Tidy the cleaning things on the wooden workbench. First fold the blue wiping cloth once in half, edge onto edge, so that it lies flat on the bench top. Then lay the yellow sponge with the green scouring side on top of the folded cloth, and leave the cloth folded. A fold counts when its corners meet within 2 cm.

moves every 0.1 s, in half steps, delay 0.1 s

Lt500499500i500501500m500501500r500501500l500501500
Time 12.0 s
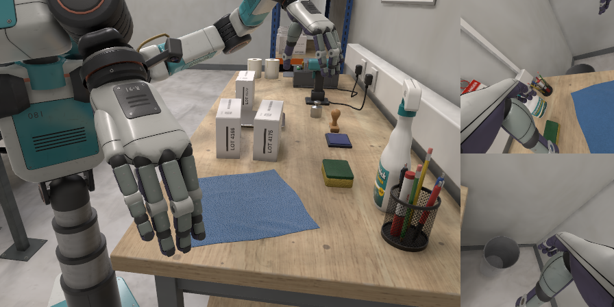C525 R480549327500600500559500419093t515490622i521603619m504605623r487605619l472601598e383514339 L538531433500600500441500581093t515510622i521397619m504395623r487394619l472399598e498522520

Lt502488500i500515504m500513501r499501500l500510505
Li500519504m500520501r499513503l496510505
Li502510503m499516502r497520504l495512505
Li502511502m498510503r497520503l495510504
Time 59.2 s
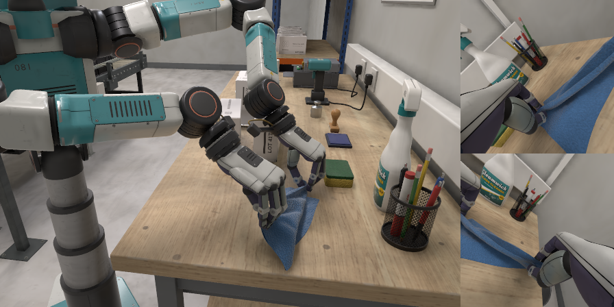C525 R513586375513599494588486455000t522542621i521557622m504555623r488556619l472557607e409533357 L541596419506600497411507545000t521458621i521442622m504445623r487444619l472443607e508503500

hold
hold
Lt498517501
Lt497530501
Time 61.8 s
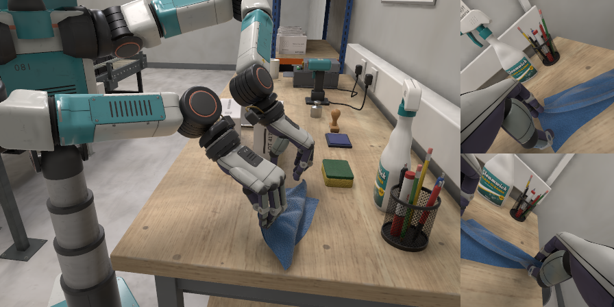C525 R513586375513599494588486455000t522542621i521557622m504555623r488556619l472557607e409533357 L532588416497600496401498512030t518490622i521444621m504445623r487444619l472443607e509497493

L500500500500500500500
hold
hold
L496504502500504504500
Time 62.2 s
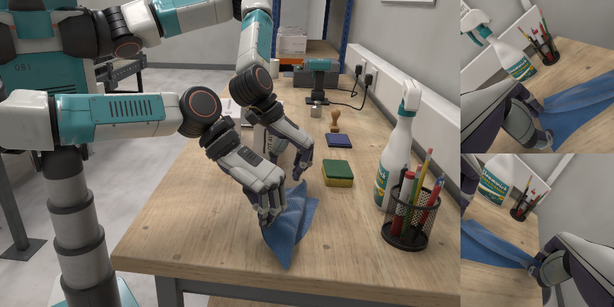C525 R513586375513599494588486455000t522542621i521557622m504555623r488556619l472557607e409533357 L532588416497600496401498512030t518490622i521444621m504445623r487444619l472443607e509497493

L492510502501510506500
L490516503502512508500
L489520501503514510500
L489522501501514511500
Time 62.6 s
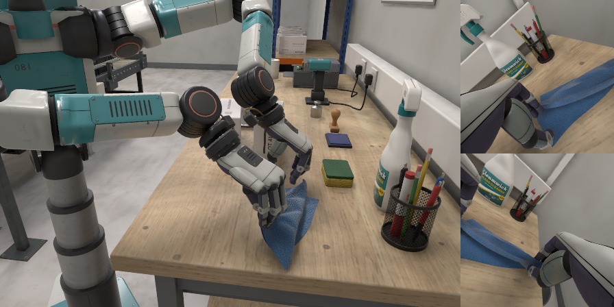C525 R513586375513599494588486455000t522542621i521557622m504555623r488556619l472557607e409533357 L530591417492600497402493519030t518490622i521444621m504445623r487444619l472443607e509498494

L489524501501514511500
L492526502501510506500
L496526500
L498522501
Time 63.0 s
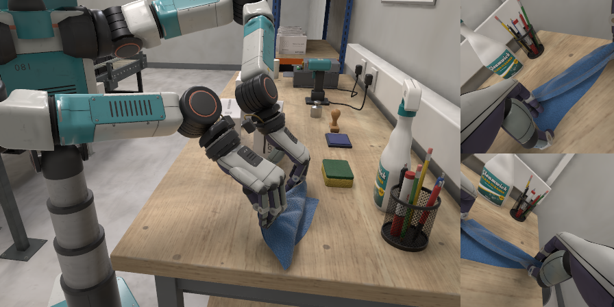C525 R513586375513599494588486455000t522542621i521557622m504555623r488556619l472557607e409533357 L529596417486599499405487527030t518490622i521444621m504445623r487444619l472443607e509499493

L498516501
R496500500 L495510503501502502500
R494500501 L488506507501504502500
R489502501 L477504512500508500500
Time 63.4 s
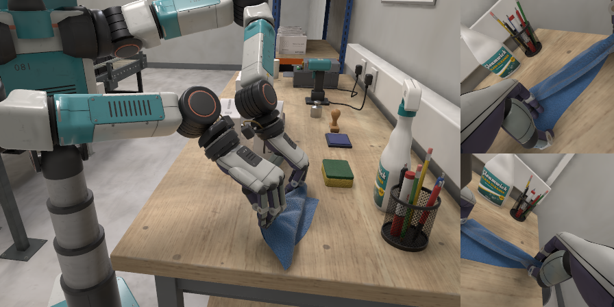C525 R513586375513599494588486455000t522542621i521557622m504555623r488556619l472557607e409533357 L528599417486599500405487528029t518490622i521445621m504448621r487444619l472443607e510500492

R486502503 L467504518500510500500
R481502506 L458504523501514502500
R478504505 L453504523501516502500
R476504502 L449504523498518501500
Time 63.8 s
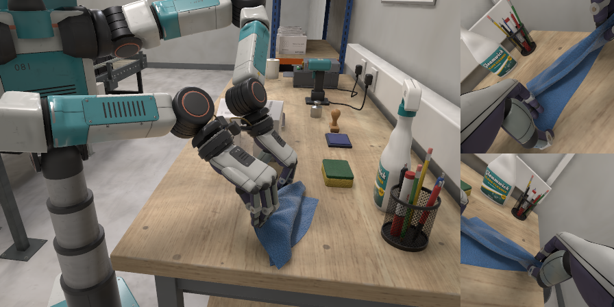C525 R509587376513599494588486455000t522542621i521557622m504555623r488556619l472557607e406534355 L520599421486599501408487538029t518490622i521445621m504448621r487444619l472443607e508502499

R474504503 L444504526498520501500
R473504505 L443506529501520502500
R473506505 L446506530501518502500
R475504505 L447506529501518502500
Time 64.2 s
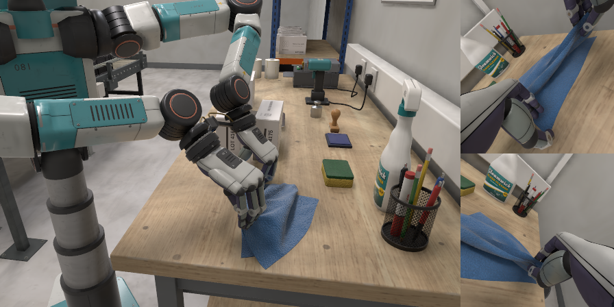C525 R504587377513599494588486455000t522542621i521557622m504555623r488556619l472557607e403534352 L510599426487599502414487549029t518490622i521445621m504448621r487444619l472443607e506506507

R479504507 L449504528501518502500
R481504508 L454506525501514502500e452622579
R484504504 L460506519501512502500
R488502502 L470506516501510502500
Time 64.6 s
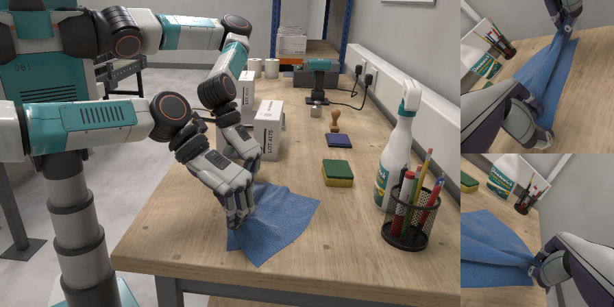C525 R500589378513599494588486455000t522542621i521557622m504555623r488556619l472557607e400535350 L501599430487599504420487559029t518490622i521445621m504448621r487444619l472443607e499524521

R493500499 L481502511
L492490507501502502500
L503476501500500500500
L525468491498494496500
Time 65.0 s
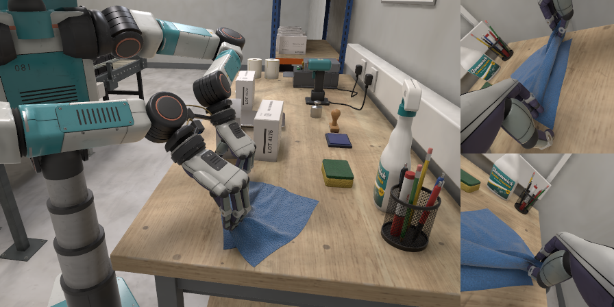C525 R498589378513599494588486455000t522542621i521557622m504555623r488556619l472557607e399535349 L498597432487599505423487562030t518490622i521445621m504445622r487444619l472443607e494533527

L547468481496486493500
L562472475494480489500
L566476475492478490500
R498500501 L558482477493480492500
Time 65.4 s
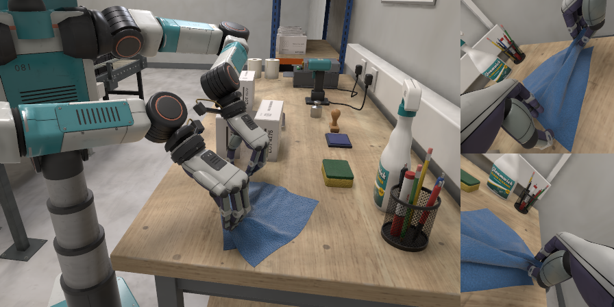C525 R498589378513599494588486455000t522542621i521557622m504555623r488556619l472557607e399535349 L508591428492600500416493553030t518490622i521445621m504445623r487444619l472443607e497528524

R500500500 L546488484496484493500
L525494491497492495500
hold
L501498502
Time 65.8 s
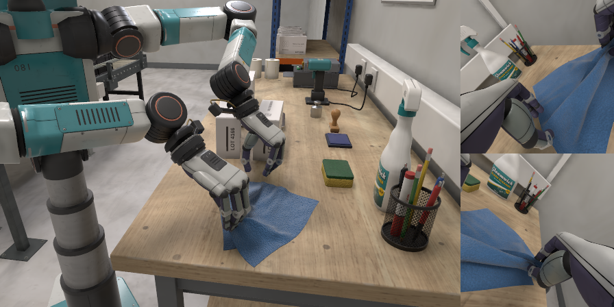C525 R498589378513599494588486455000t522542621i521557622m504555623r488556619l472557607e399535349 L517589424496600497411498545030t518490622i521445621m504445623r487444619l472443607e503513516

hold
hold
L497498499
hold
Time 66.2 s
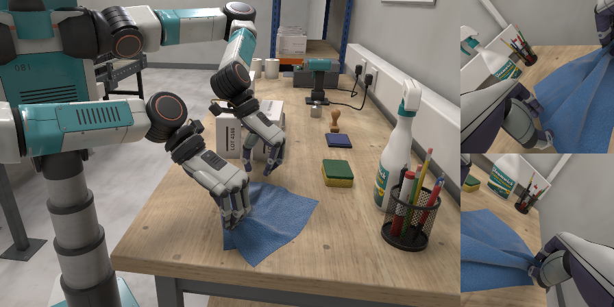C525 R498589378513599494588486455000t522542621i521557622m504555623r488556619l472557607e399535349 L517589425496600497411498545030t518490622i521445621m504445623r487444619l472443607e502514516

hold
R499500498 L500500500
hold
hold
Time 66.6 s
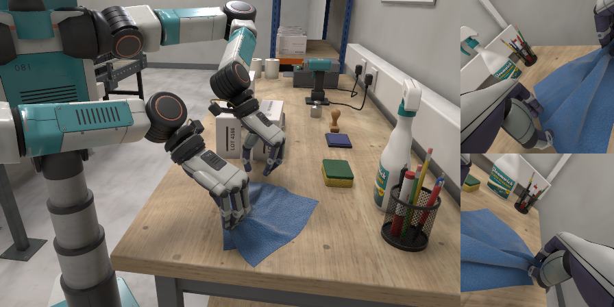C525 R498589377513599494588486455000t522542621i521557622m504555623r488556619l472557607e399535349 L517589425496600497411498546030t518490622i521445621m504445623r487444619l472443607e503514516

hold
Lt499505499
hold
Lt500504500
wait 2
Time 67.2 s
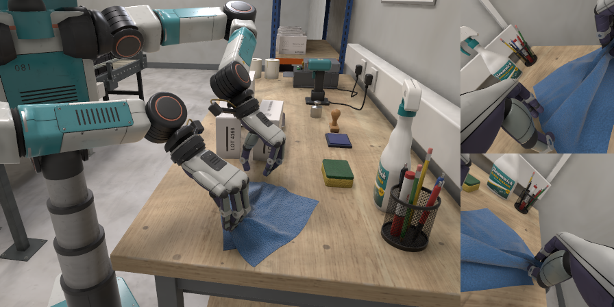C525 R498589377513599494588486455000t522542621i521557622m504555623r488556619l472557607e399535349 L517589425496600497411498546035t517495622i521445621m504445623r487444619l472443607e503514516

hold
hold
hold
hold
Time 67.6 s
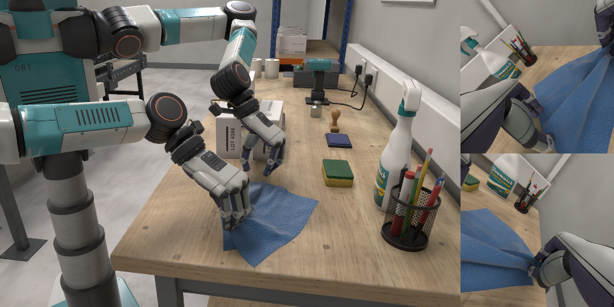C525 R498589377513599494588486455000t522542621i521557622m504555623r488556619l472557607e399535349 L517589424496600497411498546036t518496622i521445621m504445623r487444619l472443607e503514516

hold
hold
hold
R499500498
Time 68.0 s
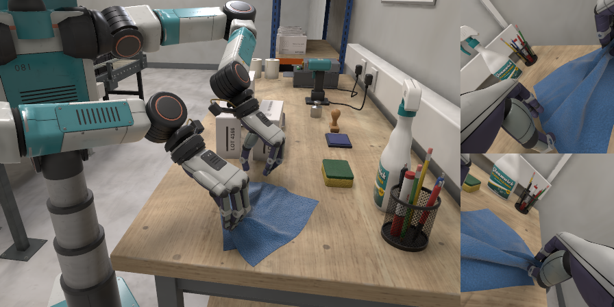C525 R498589378513599494588486455000t522542621i521557622m504555623r488556619l472557607e399535349 L517589425496600497411498545036t518496622i521445621m504445623r487444619l472443607e502514517

hold
L502500499
L512510493
L524520489
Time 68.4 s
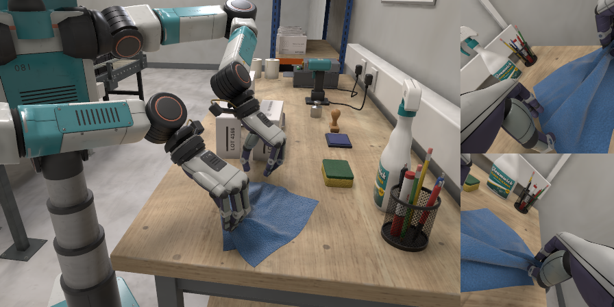C525 R498589377513599494588486455000t522542621i521557622m504555623r488556619l472557607e399535349 L517590424496600497411498545036t518496622i521445621m504445623r487444619l472443607e503512515

L527528483
L525530484
L517528489
L505526497
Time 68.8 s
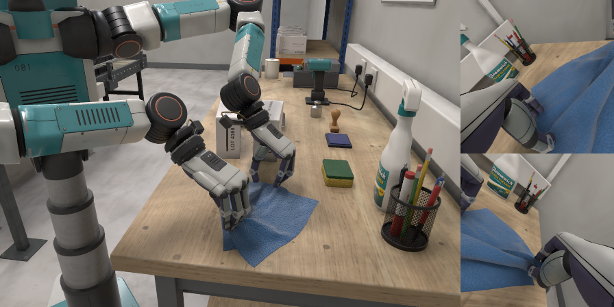C525 R498589378513599494588486455000t522542621i521557622m504555623r488556619l472557607e399535349 L523597421496600497411498546036t518496622i521445621m504445623r487444619l472443607e507505504

L500520500
L498514501
hold
hold
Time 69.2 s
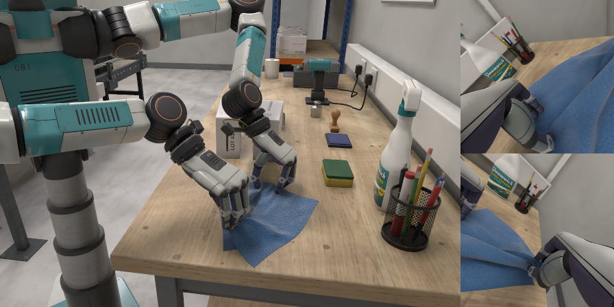C525 R498589378513599494588486455000t522542621i521557622m504555623r488556619l472557607e399535349 L523599420496600496411498546035t517496622i521445621m504447621r487444619l472443607e508505502

hold
L499508503502498504500
L499506503504500507500
L497506504503500505500
hold
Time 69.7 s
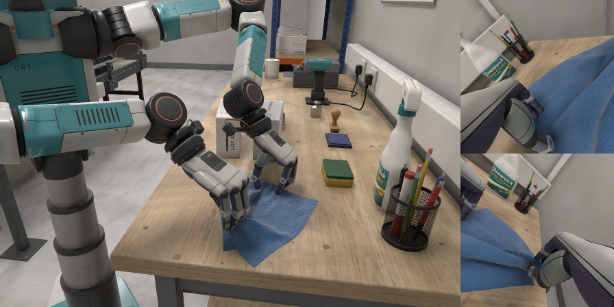C525 R498589377513599494588486455000t522542621i521557622m504555623r488556619l472557607e399535349 L524599420494600498411496546034t517496622i521445621m504448621r487444619l472443607e508504501

R500498500 L496506502
L499506503
hold
hold
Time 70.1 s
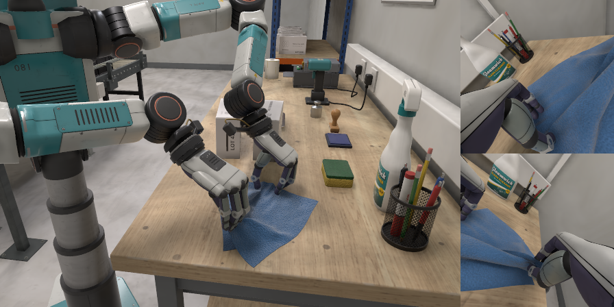C525 R498589377513599494588486455000t522542621i521557622m504555623r488556619l472557607e399535349 L524599420494600498411495545034t517496622i521445621m504449621r487444619l472443607e508504501

R501500502 Lt501491500
hold
hold
hold
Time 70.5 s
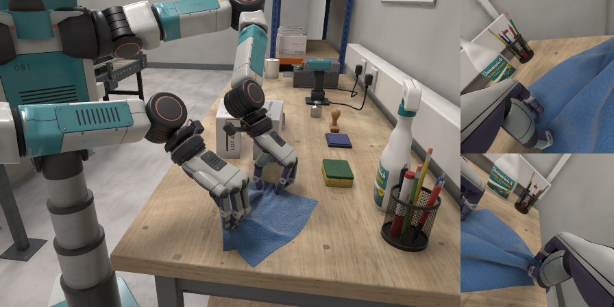C525 R498589378513599494588486455000t522542621i521557622m504555623r488556619l472557607e399535349 L524599420494600498411495545027t518489622i521445621m504449621r487444619l472443607e508504501

hold
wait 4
L497506504499500498500
L496508505497500495500
hold
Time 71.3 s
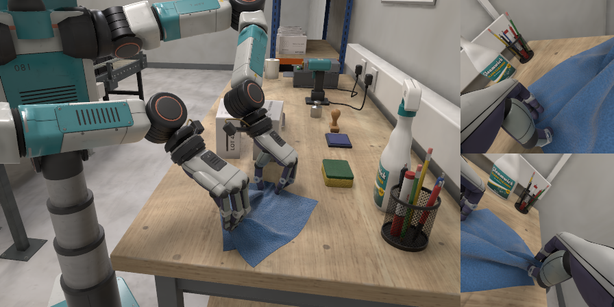C525 R498589378513599494588486455000t522542621i521557622m504555623r488556619l472557607e399535349 L524599420494600498411496545025t518487622i521445621m504449621r487444619l472443607e508504501

L497508504499500498500
hold
Lt499501500
Lt500493500
Lt502478501
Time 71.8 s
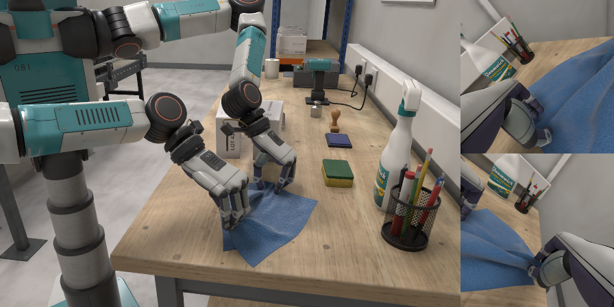C525 R498589378513599494588486455000t522542621i521557622m504555623r488556619l472557607e399535349 L523599420496600496411498546025t518486622i521445621m504448621r487444619l472443607e508505502

Lt503471499
Lt502471497
R502500499 Lt502468492
Lt502477492
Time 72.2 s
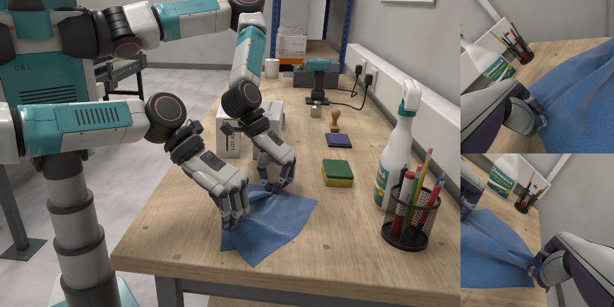C525 R498589377513599494588486455000t522542621i521557622m504555623r488556619l472557607e399535349 L523599420496600496411498546000t520458621i521443622m504448621r487444619l472443607e508505502

Lt502491497
L501508506t501498498
L502508504t501500499
hold
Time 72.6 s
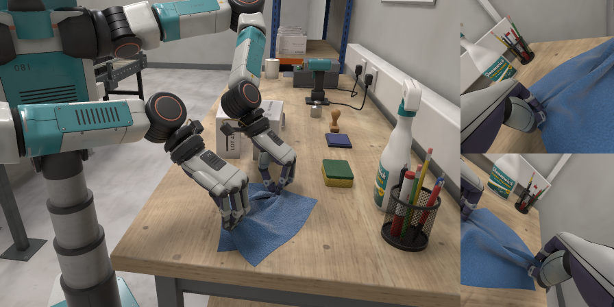C525 R498589377513599494588486455000t522542621i521557622m504555623r488556619l472557607e399535349 L523599420497600496411499546000t521456621i521441622m504448621r487444619l472443607e508505503

hold
L499508503
hold
R501500502 L498508505
R501500502 L498506505
R500496500 L499496503502498499500
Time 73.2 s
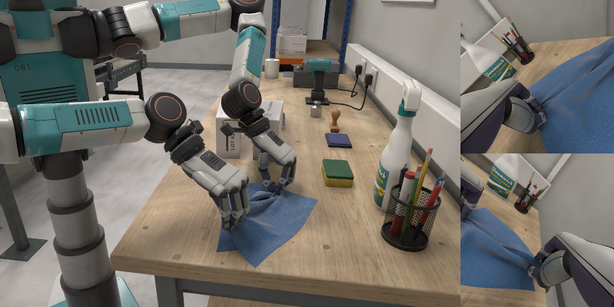C525 R498589377513599494588486455000t522542621i521557622m504555623r488556619l472557607e399535349 L523599420497600496411499546000t521457621i521441622m504448621r487444619l472443607e508505502

R502490499 L499482503501498497500
R501484497 L498468501500500496500
R501482497 L497460504501500493500
R501482497 L497456504501500493500
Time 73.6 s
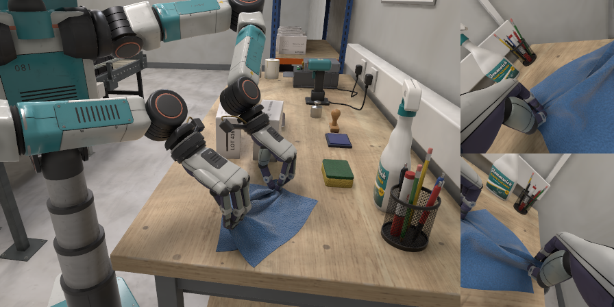C525 R498587377513599494588486455000t522542621i521557622m504555623r488556619l472557607e399534349 L523595420499600496411500545000t521457621i521442622m504445623r487444619l472443607e507505504

R502482495 L497454504501500493500
R501484497 L497456504500500491500
R501488497 L497462504501500493500
R500494500 L499478503500500496500
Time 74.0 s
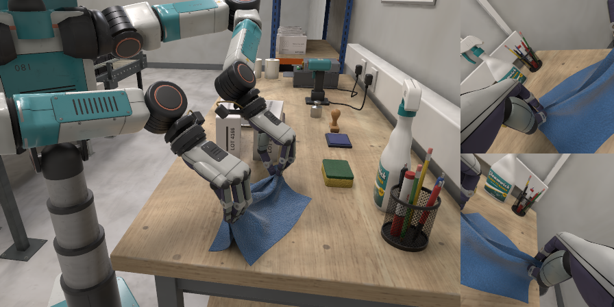C525 R499583376513599494588486455000t522542621i521557622m504555623r488556619l472557607e399532348 L523585421505600497411506545000t521457621i521442622m504445623r487444619l472443607e505506511

hold
hold
hold
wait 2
R504482498 L503480501
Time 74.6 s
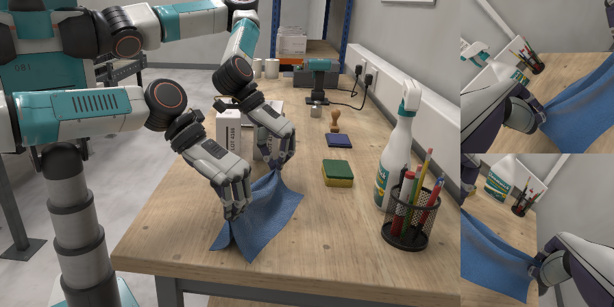C525 R499583376513599494588486455000t522542621i521557622m504555623r488556619l472557607e399532348 L523583421507600497411507545000t521457621i521442622m504445623r487444619l472443607e504507512

R509464495 L508462498
R515448494 L512450498
R521446493 L519446494
R533448489 L529450491
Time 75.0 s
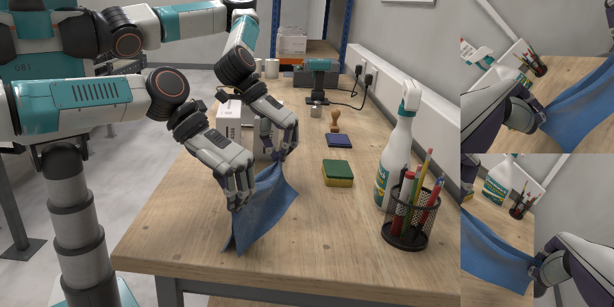C525 R501576375513599494588486455000t522542621i521557622m504555623r488556619l472557607e400528349 L525576421507600496411507545000t521457621i521442622m504445623r487444619l472443607e503508514

R540456485e523482517 L539456488
R549466482 L549466485
R556478481 L555478479
R559486479 L559488479
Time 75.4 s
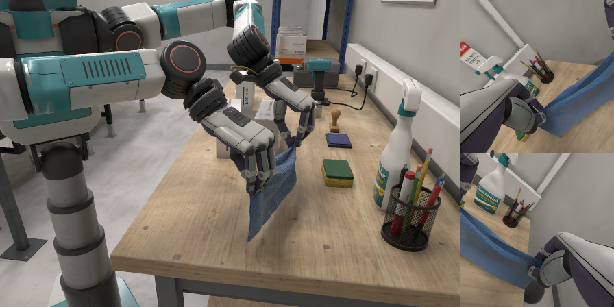C525 R509567372512599494588486455000t522542621i521557622m504555623r488556619l472557607e405523352 L533567418506600497411507545000t521457621i521442622m504445623r487444619l472443607e503502512

R559490479 L559490479
R551492481 L551492481
R540494485 L540492485
R523496492 L521496493
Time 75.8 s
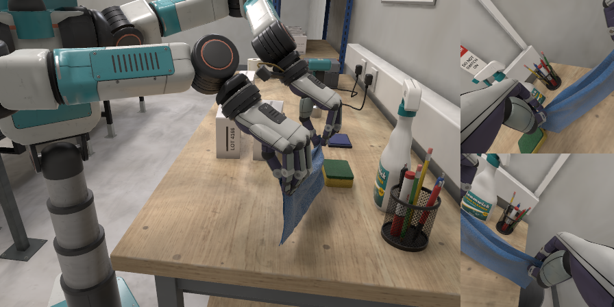C525 R522565368512599494588487455000t522542621i521557622m504555623r488556619l472557607e414521361 L546565414506600497411507545000t521457621i521442622m504445623r487444619l472443607e505495505

L506498499
hold
hold
hold
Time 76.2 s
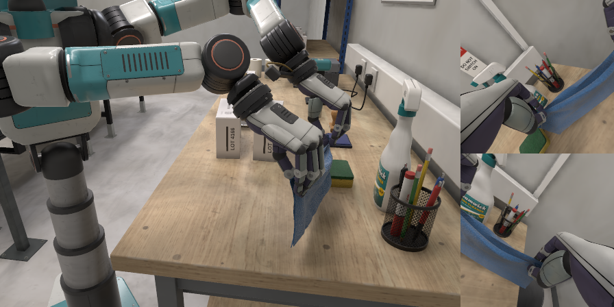C525 R525564367512599494588486455000t522542621i521557622m504555623r488556619l472557607e416521363 L549565413506600497411507545000t521457621i521442622m504445623r487444619l472443607e505493503

hold
hold
hold
hold
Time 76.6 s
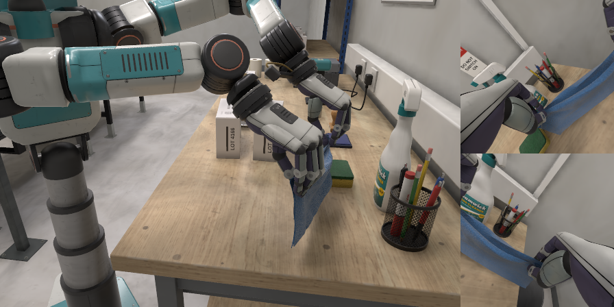C525 R525564367513599494588486455000t522542621i521557622m504555623r488556619l472557607e416521363 L548565413506600497411507545000t521457621i521442622m504445623r487444619l472443607e505493503

hold
hold
hold
hold
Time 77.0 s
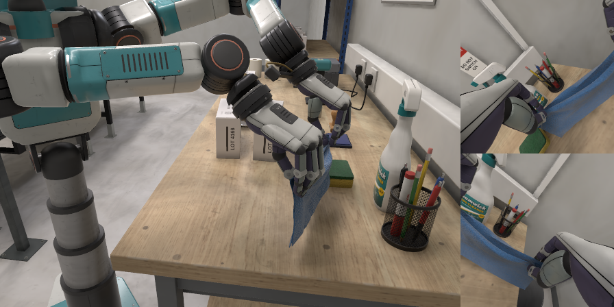C525 R525564367513599494588486455000t522542621i521557622m504555623r488556619l472557607e416521363 L548565413507600496411507545000t521457621i521442622m504445623r487444619l472443607e505493503

hold
hold
hold
hold
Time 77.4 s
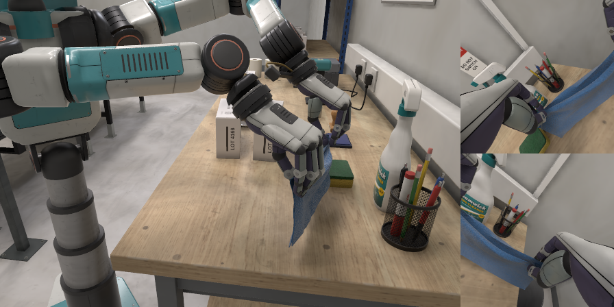C525 R525564367513599494588486455000t522542621i521557622m504555623r488556619l472557607e416521363 L548565413507600496411507545000t521457621i521442622m504445623r487444619l472443607e505493503

hold
hold
hold
hold
